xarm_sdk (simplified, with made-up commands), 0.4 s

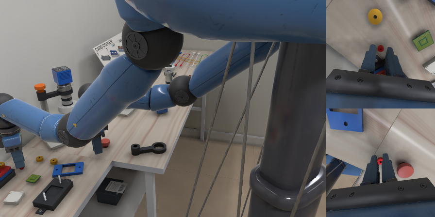R 502 207 32, 0 0 -100, 99 -16 0, 12. L 594 459 32, 0 0 -100, -99 16 0, 24. Base. Camera -370 503 646, 74 -50 -45, -57 -82 -2
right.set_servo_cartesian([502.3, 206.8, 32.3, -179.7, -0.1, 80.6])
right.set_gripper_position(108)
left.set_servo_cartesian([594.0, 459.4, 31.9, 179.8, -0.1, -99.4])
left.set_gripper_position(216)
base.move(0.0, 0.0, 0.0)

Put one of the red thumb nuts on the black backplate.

right.set_servo_cartesian([479.9, 184.5, 55.2, -179.7, 0.0, 80.6])
right.set_gripper_position(2)
left.set_servo_cartesian([594.2, 458.2, 15.1, 179.9, 0.0, -99.4])
left.set_gripper_position(0)
base.move(0.0, -0.1, 0.0)
